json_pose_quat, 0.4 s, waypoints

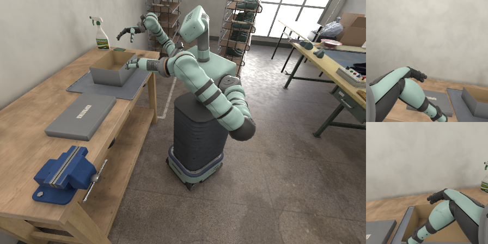R 342 -435 1149, 74 38 -56, 46 -89 1, 81, tips 13 -10 103, 18 89 104, 3 90 105. L 494 67 1204, -13 -84 -53, -92 30 -24, 81, tips 13 10 103, 18 -89 104, 3 -89 105. Camera 770 634 1490, -50 -55 -67, -78 62 7
{"right": {"position": [0.342, -0.435, 1.149], "rotation": [0.107, -0.856, -0.213, -0.458], "gripper": 0.081, "thumb": [0.013, -0.010, 0.103], "index": [0.018, 0.089, 0.104], "middle": [0.003, 0.090, 0.105]}, "left": {"position": [0.494, 0.067, 1.204], "rotation": [0.321, 0.468, -0.739, 0.364], "gripper": 0.081, "thumb": [0.013, 0.010, 0.103], "index": [0.018, -0.089, 0.104], "middle": [0.003, -0.089, 0.105]}}

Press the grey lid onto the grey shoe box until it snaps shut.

{"right": {"position": [0.369, -0.431, 1.140], "rotation": [0.159, -0.860, -0.189, -0.446], "thumb": [0.013, -0.009, 0.103], "index": [0.018, 0.088, 0.104], "middle": [0.003, 0.089, 0.105]}, "left": {"position": [0.505, 0.059, 1.189], "rotation": [0.402, 0.469, -0.693, 0.371], "gripper": 0.079, "thumb": [0.013, 0.005, 0.104], "index": [0.018, -0.084, 0.105], "middle": [0.003, -0.084, 0.105]}}
